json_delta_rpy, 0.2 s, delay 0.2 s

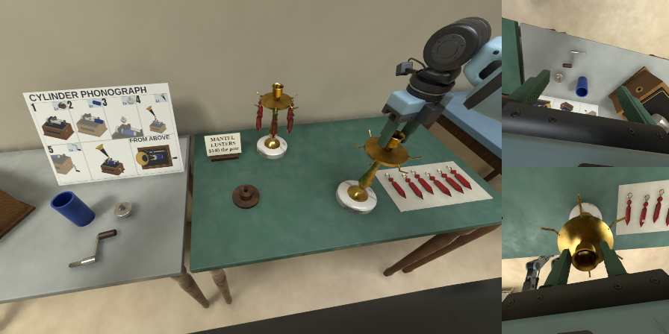R 508 -407 252, 0 0 -100, 14 -99 0, 48. L 399 420 328, 0 0 -100, 0 100 0, 110. Base. Camera 175 -12 587, 66 -10 -75, -15 -99 0

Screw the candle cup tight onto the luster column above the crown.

{"right": {"rotation": {"roll": 0.0, "pitch": 0.0, "yaw": 0.1}, "grip": 0.31}}
